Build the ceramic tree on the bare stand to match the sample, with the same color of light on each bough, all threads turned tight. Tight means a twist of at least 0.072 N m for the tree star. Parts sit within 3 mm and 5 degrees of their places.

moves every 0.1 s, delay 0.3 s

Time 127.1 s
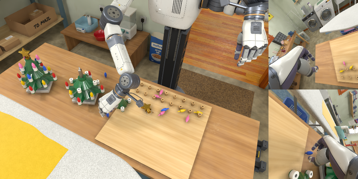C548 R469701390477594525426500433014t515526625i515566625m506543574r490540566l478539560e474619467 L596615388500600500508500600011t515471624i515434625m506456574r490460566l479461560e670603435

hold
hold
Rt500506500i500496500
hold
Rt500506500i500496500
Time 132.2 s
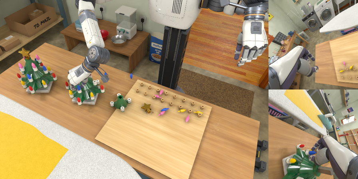C548 R434677411480594528415497447011t515530624i516565625m507545564r490543556l478541552e444603487 L596615388500600500508500600011t515471624i515434625m506456574r490460566l479461560e670603435

R506478495m500500502r500500502l500500502
R512463498m500500502r500500502l500500502e502478500
R519456507r500500502e498473506
R523464524499500499500m500500502r500500502e489475517
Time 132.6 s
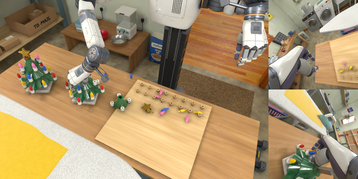C548 R434676411480594528415498447013t515527624i515567625m507544571r490541563l479539557e444603487 L596615388500600500508500600011t515471624i515434625m506456574r490460566l479461560e670603435

R524480540499498498500e481482527
R520498547496495494500r500499501e472491540
R516506548493491490500e468500549
R515514548490489487500e466507558
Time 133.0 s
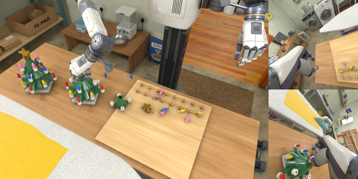C548 R441662413480594527415497447013t515527624i515567625m507544573r490541565l478539559e443594489 L596615388500600500508500600011t515471624i515434625m506456574r490460566l479461560e670603435

R515519550489488486500e468513564
R515524549488487486500e474518565
R514528548488487486500e478522569
R512532544489487486500e484523568
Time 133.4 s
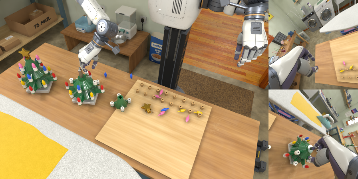C548 R448663431487598517421501439013t515527624i515567625m507543574r490540566l479539559e432593507 L596616388500600500508500600011t515471624i515434625m506456574r490460566l479461560e670603435

R511535542489487486500
R509540537489487486500
R507542532488488487500
R504544524489488487500
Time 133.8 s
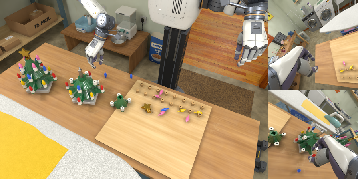C548 R454673448504600501433503426013t515527624i515567625m507543574r490540566l479539559e423600532 L596615388500600500508500600011t515471624i515434625m506456574r490460566l479461560e670603435

R502542517490489489500
R500535509493493492500
R500525504496496496500
R500513500499499498500
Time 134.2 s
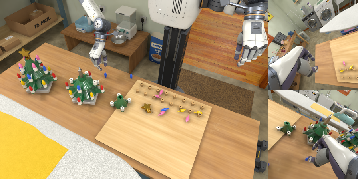C548 R458688460522597488447502415013t515527624i515567625m507543574r490540566l479539559e423609554 L596615388500600500508500600011t515471624i515434625m506456574r490460566l479461560e670603435

hold
hold
hold
R500505499
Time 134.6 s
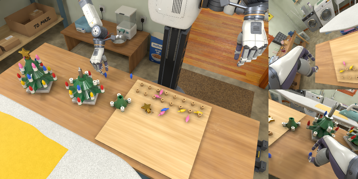C548 R458699463530594484453500412013t515527624i515567625m507543574r490540566l479539559e423613557 L596615388500600500508500600011t515471624i515434625m506456574r490460566l479461560e670603435

R501510499
R501513499
R500511499
R499507499
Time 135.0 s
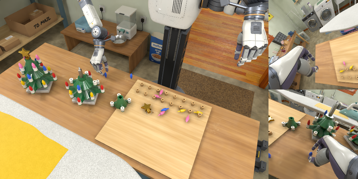C548 R459700462530594484453500412013t515527624i515567625m507543574r490540566l479539559e423614557 L596615388500600500508500600011t515471624i515434625m506456574r490460566l479461560e670603435

R500503500
hold
hold
Rt500504500i500496500
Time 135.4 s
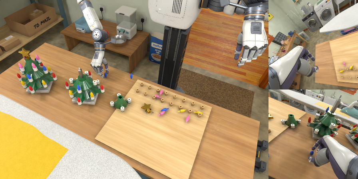C548 R459704462530594484453500412013t515527624i515567625m507543574r490540566l479539559e423616555 L596615388500600500508500600011t515471624i515434625m506456574r490460566l479461560e670603435

hold
Rt500504500i501496500
Rt500504500i501496500
Rt500503499i500497499
Rt501516495i502484495m500500498r500500498l500500499
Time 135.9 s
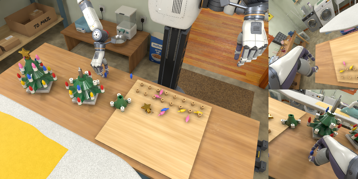C548 R459704462530594484453500412009t515530624i515564625m507543574r490540566l479539559e423616555 L596615388500600500508500600011t515471624i515434625m506456574r490460566l479461560e670603435

Rt500505499i500495499m499500500r500501500l501500500
Rt502516495i503484495m500500498r500501498l501500498
Rt503527488i505473487m500500497r500500497l501500497
Rt503528487r500500497
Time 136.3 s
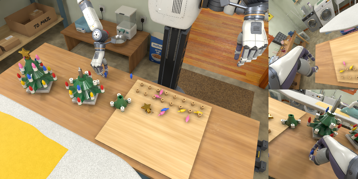C548 R459703462530594484453500412002t515534623i516559625m507544573r490540565l478539559e423616555 L596615388500600500508500600011t515471624i515434625m506456574r490460566l479461560e670603435

R500494500t503525490i504476489m500500497r500500497l500500498
R500484500t503521492i503478491m500500497r500500497l500500498e499490505
R497469498500503500500t504518494i503481493m500500497l500501498e500486508
R492456494500507500500t503514495i503485494m500500497r500500497l501501498e500482511
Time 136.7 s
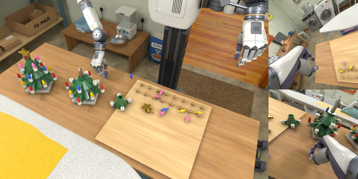C548 R459703462530594484453500412000t514536623i517559625m507544570r490540562l479539556e423616555 L596615388500600500508500600011t515471624i515434625m506456574r490460566l479461560e670603435

R485449488500511500500t502510497i501489496m500500497l501501498
R477450480500512500500t502507498i500492497m500500497r500501497l500501498
R470456474500513500500t502506499i500494498m500500497
R465462469500513500500i501495498m500501498
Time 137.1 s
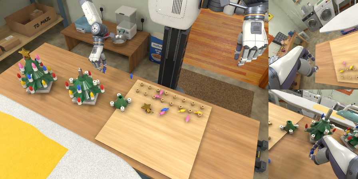C548 R457691461529594482448500415002t515535624i517559625m507544567r490540559l479540553e423611558 L596615388500600500508500600011t515471624i515434625m506456574r490460566l479461560e670603435

R461467466500513500500r499502499
R459472465500513500500t501506498m500501500e498487474
R457477463500513500500t500507498i500494498m500500501r500501500
R455483462500514500500t501509497i501491497
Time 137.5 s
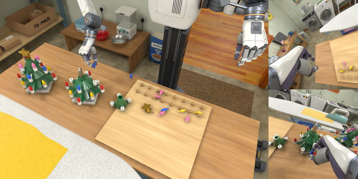C548 R445674451526594477434500425003t516534624i516559625m507544563r490541557l478541552e423606557 L596615388500600500508500600011t515471624i515434625m506456574r490460566l479461560e670603435

R458492464500514501500t501512496i502488496m499500500
R464503470500513501500t501513496i502487496m500500499r500501499l500501499
R476512479500510501500
R488517490500506500500i502486495e501504485
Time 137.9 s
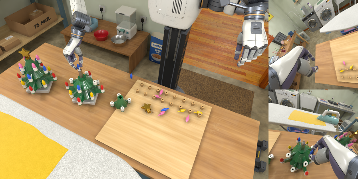C548 R428666436522594473422501438003t516534624i516559625m507545564r490542557l478541552e422602546 L596615388500600500508500600011t515471624i515434625m506456574r490460566l479461560e670603435

R496514497i502488496e501501491
R500508501t501510497i502490497e500501499
Rt501509497i501491497
Rt501508497i501492497
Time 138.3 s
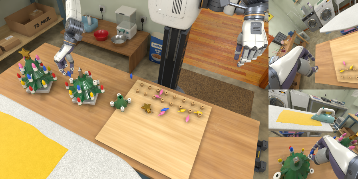C548 R420671429519594472415501447002t516535624i516559625m507545563r490543556l478542551e422603537 L596616388500600500508500600011t515471624i515434625m506456574r490460566l479461560e670603435

Rt501507498i501492498
R500501500i501493498
R501503500500500501500t501511497i502489497
R501506501499500502500
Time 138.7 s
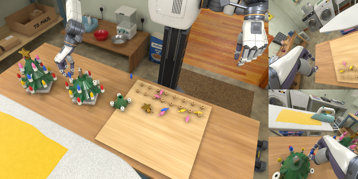C548 R420671429518594471415500447003t516534624i516559625m507545563r490543556l478542551e422603536 L596615388500600500508500600011t515471624i515434625m506456574r490460566l479461560e670603435

R501510501t501510497i502490497
R501511501t501508498i501492497
R500511499t500506499i500494498
R500510499t500505499m500500501r500499501l501499501
